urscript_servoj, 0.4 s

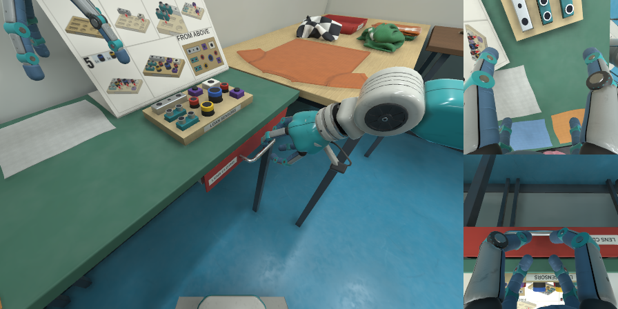R joints 32 38 -56 102 39 -47 -33, 461 -100 754, 42 50 -76, -19 87 46, 36, tips 0 -25 123, 25 0 123, 0 25 123, -25 0 123. L joints 72 57 -64 104 -92 91 -42, 459 232 951, 0 -1 -100, -22 -98 1, 126, tips 0 73 123, 73 0 123, 0 -73 123, -73 0 123. Torso joints 445. Base. Head 0 46. Camera 157 0 1038, 70 0 -72, 0 -100 0
servoj([0.5612, 0.6701, -0.9717, 1.7784, 0.6781, -0.8134, -0.5741]) # right
rq_move(182) # right
set_thumb([0.000, -0.025, 0.123]) # right
set_index([0.025, 0.000, 0.123]) # right
set_middle([0.000, 0.025, 0.123]) # right
set_ring([-0.025, 0.000, 0.123]) # right
servoj([1.2636, 1.0009, -1.1205, 1.8172, -1.6139, 1.5834, -0.7272]) # left
rq_move(0) # left
set_thumb([0.000, 0.073, 0.123]) # left
set_index([0.073, 0.000, 0.123]) # left
set_middle([0.000, -0.073, 0.123]) # left
set_ring([-0.073, 0.000, 0.123]) # left
set_torso([0.445])
set_base([0.000, 0.000, 0.0000])
set_head([0.0001, 0.8012])

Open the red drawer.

servoj([0.5706, 0.6455, -0.9814, 1.7307, 0.6798, -0.7937, -0.5874]) # right
set_thumb([0.000, -0.025, 0.124]) # right
set_index([0.024, 0.000, 0.123]) # right
set_ring([-0.025, 0.000, 0.124]) # right
set_base([0.000, 0.000, 0.0007])
set_head([-0.0016, 0.8014])
